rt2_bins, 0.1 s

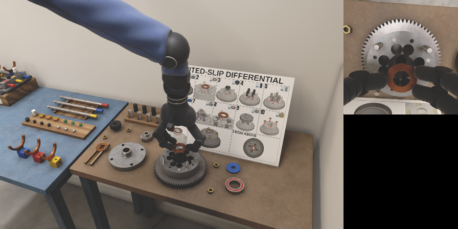R 563 -739 896, 1 0 -100, 57 82 0, 35, tips 0 -30 159, 15 28 160, -15 27 160. Base. Camera -131 -588 1524, 81 -15 -57, -22 -97 -6

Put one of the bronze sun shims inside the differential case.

0 128 128 128 128 128 128 221 128 128 128 128 128 128 128 128 128 128 128 128
